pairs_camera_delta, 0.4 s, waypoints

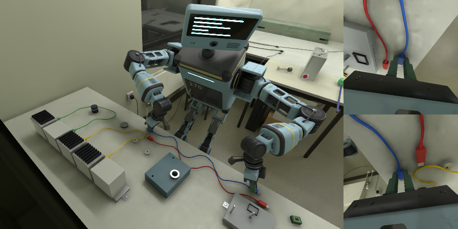R -119 81 1026, -36 59 73, -58 47 -66, 16. L 352 314 783, 18 91 38, 57 -41 71, 16. Base. Camera 729, 7 -78 -62

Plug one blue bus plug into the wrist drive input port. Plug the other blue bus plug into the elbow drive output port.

R: position x=+1 y=-22 z=-18 rotation rx=+0.2 ry=-1.7 rz=-1.4 grip=-16 | L: position x=-4 y=-24 z=-13 rotation rx=+0.1 ry=+1.2 rz=+0.9 grip=-16 | base forward=+0 left=+0 turn_left=+0.0
